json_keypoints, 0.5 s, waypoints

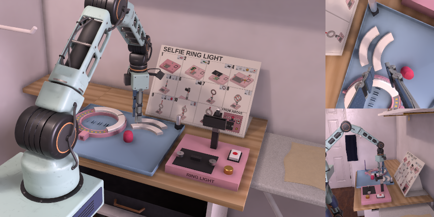R 591 55 69, 0 0 -100, -77 -64 0, 34. Base. Camera -559 -526 754, 82 34 -45, 41 -91 5
{"arm": {"points": [591.2, 54.6, 189.5, 611.8, 72.5, 69.5, 569.9, 37.8, 69.5]}, "base": [0.0, 0.0, 0.000]}

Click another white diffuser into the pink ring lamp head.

{"arm": {"points": [612.0, 19.0, 181.5, 639.1, 21.1, 61.5, 584.9, 16.6, 61.5]}, "base": [0.1, 0.0, 0.000]}
